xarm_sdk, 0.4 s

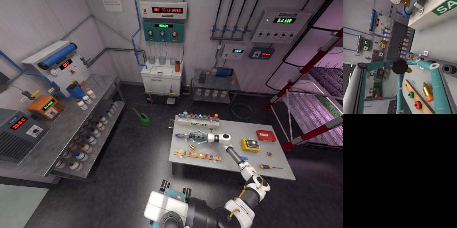R 576 -23 131, 0 95 -31, -25 -30 -92, 44, tips 0 -29 199, 25 15 200, -24 15 199. Base. Camera 50 11 1119, 58 18 -80, 30 -96 -1
arm.set_servo_cartesian([576.0, -23.3, 130.9, -108.8, 13.5, -4.4])
arm.set_gripper_position(216)
arm.move_thumb(0.0, -28.8, 198.9)
arm.move_index(25.2, 14.7, 199.7)
arm.move_middle(-23.7, 14.5, 199.4)
base.move(0.0, 0.0, 0.0)

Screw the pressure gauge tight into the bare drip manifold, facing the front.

arm.set_servo_cartesian([594.7, 55.2, 135.9, -100.2, 0.5, -1.1])
arm.set_gripper_position(143)
arm.move_thumb(0.0, -15.5, 195.7)
arm.move_index(6.6, 3.0, 194.4)
arm.move_middle(-6.3, 3.6, 194.0)
base.move(0.0, -0.1, 0.0)
